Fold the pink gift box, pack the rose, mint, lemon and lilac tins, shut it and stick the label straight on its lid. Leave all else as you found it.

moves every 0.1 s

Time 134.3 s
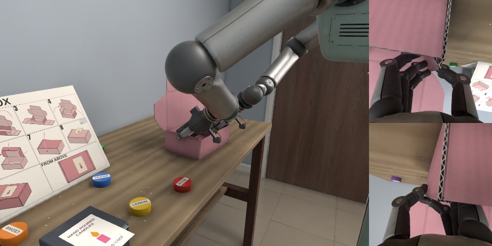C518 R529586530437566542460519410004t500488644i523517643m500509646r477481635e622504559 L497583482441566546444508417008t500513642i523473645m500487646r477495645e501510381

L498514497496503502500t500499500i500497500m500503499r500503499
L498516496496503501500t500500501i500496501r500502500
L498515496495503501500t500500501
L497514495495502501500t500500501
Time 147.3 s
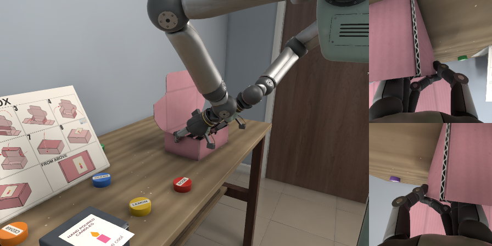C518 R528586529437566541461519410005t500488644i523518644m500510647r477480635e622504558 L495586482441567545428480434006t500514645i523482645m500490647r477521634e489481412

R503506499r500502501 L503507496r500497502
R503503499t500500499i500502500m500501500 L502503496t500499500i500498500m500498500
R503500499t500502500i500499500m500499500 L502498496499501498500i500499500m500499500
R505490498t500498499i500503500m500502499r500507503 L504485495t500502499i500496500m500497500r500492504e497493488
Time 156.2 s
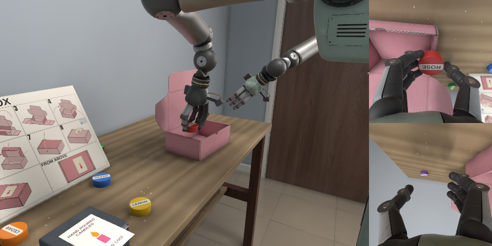C518 R559563556439568541461519410073t500454645i523545647m500544647r477544647e669485567 L505570481483598512442499419050t500536645i523478647m500468646r477477646e487474408

L502499550e510494548
L501507542501500501500
L500516532
L499527518
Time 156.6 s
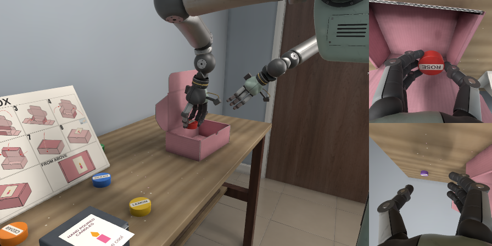C518 R559564556439568541461519410073t500454645i523545647m500544647r477544647e669485567 L505574497482598512442499419050t500536645i523478647m500468646r477477646e492474426

L498535506
L497541501
L497539500
L499529500
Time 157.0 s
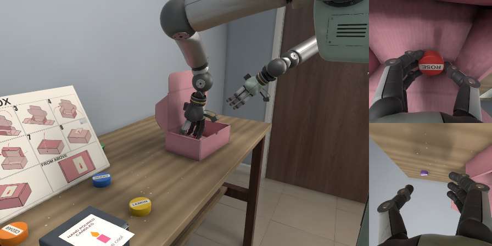C518 R559563556439568541461519410073t500454645i523545647m500544647r477544647e669485567 L504592499482598512442499419050t500536645i523478647m500468646r477477646e496485429

L500517499501500500500t500492499i500505499m500505500r500504500
L501508498t500497500i500502500m500502500r500501500
Lt500501500i500499500m500499500r500499500
L500499499
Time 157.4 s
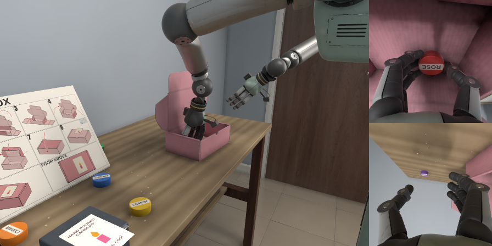C518 R559563556439568541461519410073t500454645i523545647m500544647r477544647e669485567 L504596499482597513442500419052t500537645i523477647m500467647r477476647e497488429

Lt500501500i500499500m500499500
Lt500501500i500499500m500499500r500499500
Lt500503500i500497500m500497500r500497500
Lt500507500i500490500m500493500r500490500
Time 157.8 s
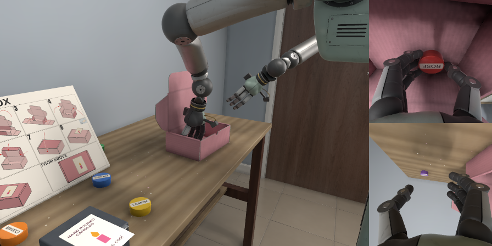C518 R559564556439568541461519410073t500454645i523545647m500544647r477544647e669485567 L504596499482597513442500419054t500538645i523476647m500466647r477475646e497488429

Li500488500m500494500r500487500
Lt500504500i500488500m500497500r500489500
Lt500501500r500493500
Lt500498500
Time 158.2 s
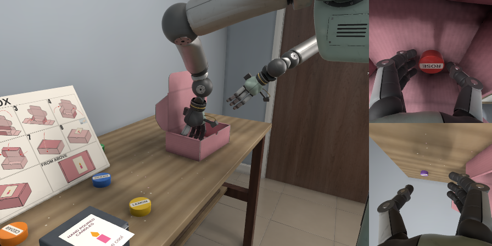C518 R559564556439568541461519410073t500454645i523545647m500544647r477544647e669485567 L504595499482597513442500419064t500543645i523463647m500461647r477462647e497488429

Lt500497500
Lt500497500
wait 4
L500499498
hold
hold
hold
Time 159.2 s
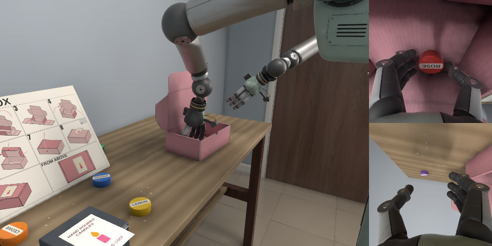C518 R559564556439568541461519410073t500454645i523545647m500544647r477544647e669485567 L504595499482597513442500419062t500541645i523462647m500461647r477462647e497487429

L501479498
L502459496
L502452495
L503454494t500501500i500497500m500498500r500498500
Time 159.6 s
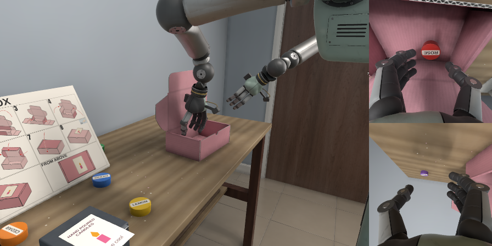C518 R559564556439568541461519410073t500454645i523545647m500544647r477544647e669485567 L504579498482597513442500419062t500541645i523462647m500461647r477462647e493481426

L499462486500500500500t500505500i500494500m500495500r500494500
L495474476t500507500i500492500m500493500r500492500
L489486464
L486495453499500499500e488491457
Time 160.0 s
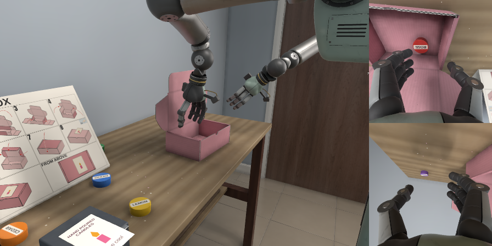C518 R559564556439568541461519410073t500454645i523545647m500544647r477544647e669485567 L501570486482597513442500419073t500546645i523455647m500455647r477455647e489474416

L484500449
L484500450
L485502450499500499500
L486503450
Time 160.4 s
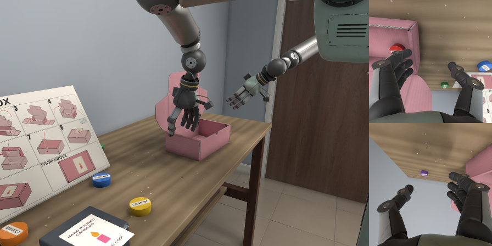C518 R559563556439568541461519410073t500454645i523545647m500544647r477544647e669485567 L494570464483598512441500419075t500547645i523454647m500455647r477454647e486472394

L485503450
L484503450500500499500e507493448
L484503449499500499500
L484503450
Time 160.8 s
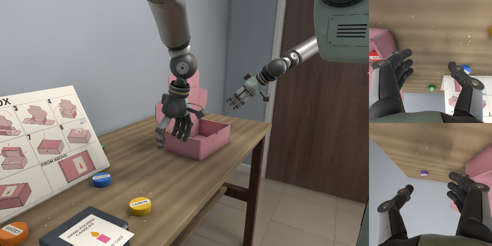C518 R559563556439568541461519410073t500454645i523545647m500544647r477544647e669485567 L487572443485598511441500419075t500547645i523454647m500455647r477454647e489470371

L486504450499500499500
L485504449
L485503450
L484504450499500499500
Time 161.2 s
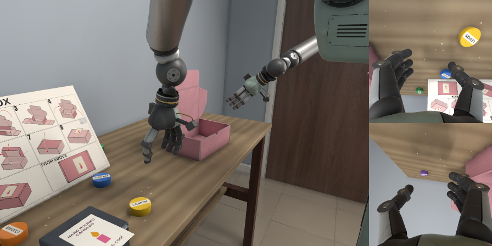C518 R559563556439568541461519410073t500454645i523545647m500544647r477544647e669485567 L481574421486598511441500419075t500547645i523454647m500455647r477454647e498469350

L485504450
L484503451
L484503451
L486503455499500499500
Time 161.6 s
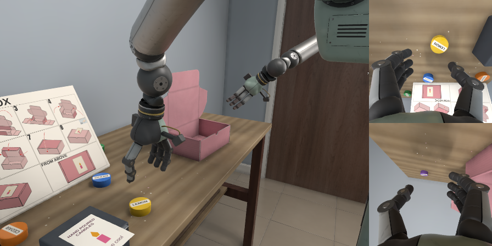C518 R559563556439568541461519410073t500454645i523545647m500544647r477544647e669485567 L474576399487599510441500419075t500547645i523454647m500455647r477454647e508467335

L492501471
L498499491
hold
hold
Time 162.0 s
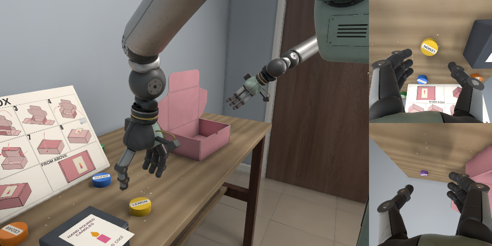C518 R559564556439568541461519410073t500454645i523545647m500544647r477544647e669485567 L472576395488599509441500419075t500548645i523454647m500455647r477454647e511466332

hold
hold
hold
L502499501
hold
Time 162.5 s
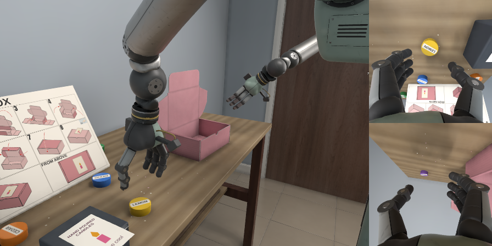C518 R559563556439568541461519410073t500454645i523545647m500544647r477544647e669485567 L472576395488599509441500419075t500548645i523454647m500455647r477454647e511466332

hold
hold
L501516500
L501532501
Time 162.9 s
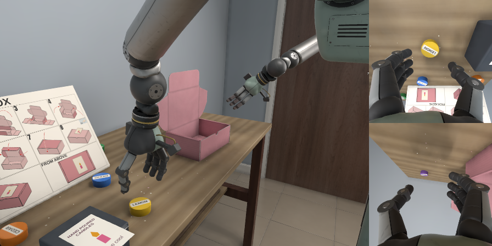C518 R559563556439568541461519410073t500454645i523545647m500544647r477544647e669485567 L472579395488599509442500419075t500548645i523454647m500455647r477454647e510466333

L501537502
L500534502500499501500e486508516
L499529502
L498522502
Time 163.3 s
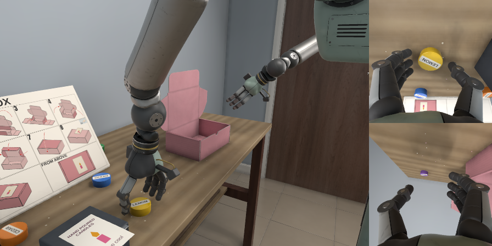C518 R559563556439568541461519410073t500454645i523545647m500544647r477544647e669485567 L471595396487599509442500419075t500548645i523454647m500455647r477454647e505470340

L501512500
L501503500
hold
Lt500498500i500501500m500502500r500502500
Lt500495500i500505500m500505500r500505500
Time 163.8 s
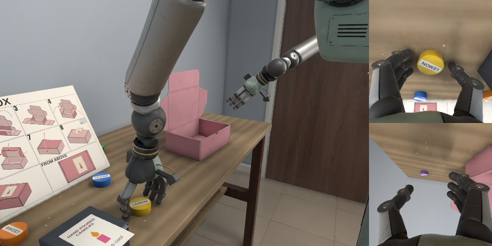C518 R559563556439568541461519410073t500454645i523545647m500544647r477544647e669485567 L471597396487599509442500419075t500548645i523454647m500455647r477454647e503472342

hold
Lt500495500i500505500m500505500r500505500
Lt500495500i500505500m500505500r500505500
Lt500495500i500505500m500505500r500505500
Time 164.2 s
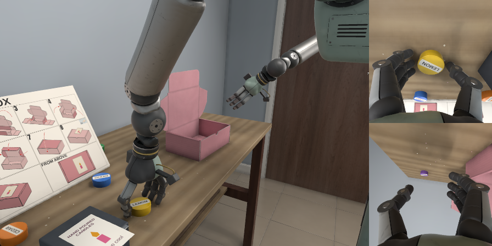C518 R559564556439568541461519410073t500454645i523545647m500544647r477544647e669485567 L471597396487599509442500419066t500543645i523457647m500460647r477459647e503472342

Lt500495500i500505500m500505500r500505500
Lt500495500i500505500m500505500r500505500
Lt500495500i500505500m500505500r500505500
Lt500495500i500505500m500505500r500505500
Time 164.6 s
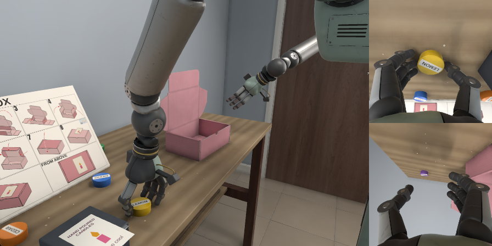C518 R559563556439568541461519410073t500454645i523545647m500544647r477544647e669485567 L472597396487599509442500419054t500537645i523461646m500466647r477465647e503472342

Lt500495500i500505500m500505500r500505500
Lt500501500i500505500m500501500r500505500
Lt500501500i500505500r500505500
Li500505500r500505500
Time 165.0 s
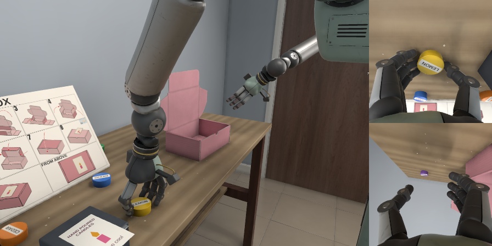C518 R559563556439568541461519410073t500454645i523545647m500544647r477544647e669485567 L472597396487599509442500418052t500537645i523464646m500467647r477471647e503472342

Li500505500r500505500
Li500505500r500505500
Li500505500r500505500
Li500505500r500505500
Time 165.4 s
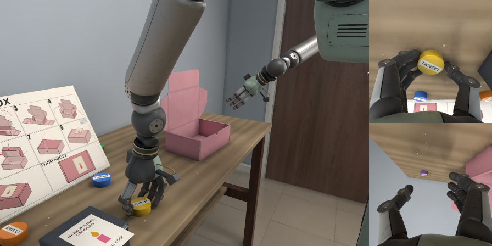C518 R559563556439568541461519410073t500454645i523545647m500544647r477544647e669485567 L472597396487599509442500418053t500537645i523468647m500467647r477476647e503472342

Li500505500r500505500
Li500505500r500500499
Li500505500r500499500
Li500505500
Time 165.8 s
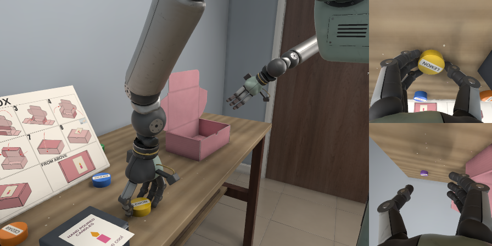C518 R559563556439568541461519410073t500454645i523545647m500544647r477544647e669485567 L471597396487599509442500418053t500537645i523472647m500467647r477477647e503472342

Li500505500
Li500505500
Li500505500
Li500505500
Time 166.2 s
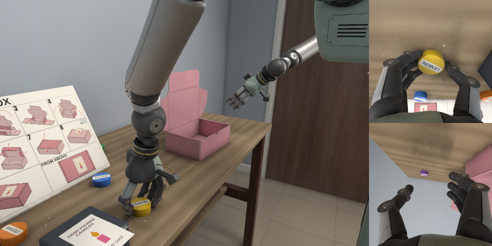C518 R559563556439568541461519410073t500454645i523545647m500544647r477544647e669485567 L472597396487599509442500418053t500537645i523476647m500467647r477477647e503472342

Lt500498500i500501500m500501500r500502500
Lt500493499i500502499m500504499r500504499
Lt500489498i500504498m500506499r500506498
L501500499t500488498i500506499
Lt500488498i500507499m500507499r500506499
Lr500505499
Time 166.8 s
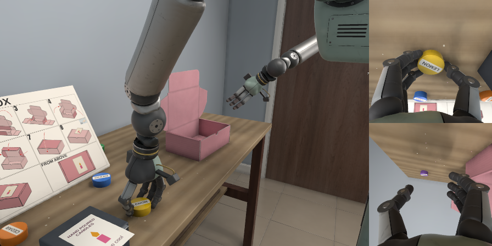C518 R559563556439568541461519410073t500454645i523545647m500544647r477544647e669485567 L471597396487599509442500418050t500535645i523476646m500468647r477479646e503472342

hold
hold
L502479498500501500500
L503459498
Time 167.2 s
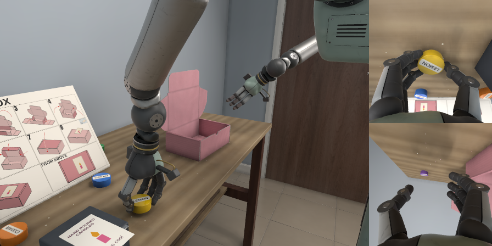C518 R558564556439568541461519410073t500454645i523545647m500544647r477544647e669485567 L472591396487599509442500419049t500535645i523476647m500468647r477479646e505471340

L504453502
L507460508
L510470522
L514481535500500501500
